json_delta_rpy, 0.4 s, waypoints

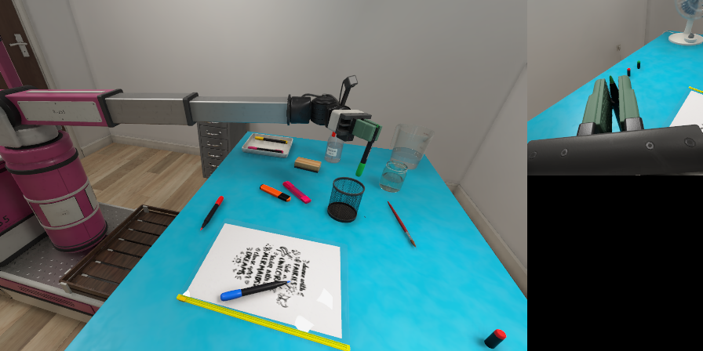R 1135 -39 240, 66 -75 0, -75 -66 10, 12. Camera 1009 -644 453, -19 83 -53, 97 24 3

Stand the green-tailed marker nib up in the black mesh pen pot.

{"arm": {"position": {"x": -4.5, "y": -2.5, "z": -63.5}, "grip": 0.00}}
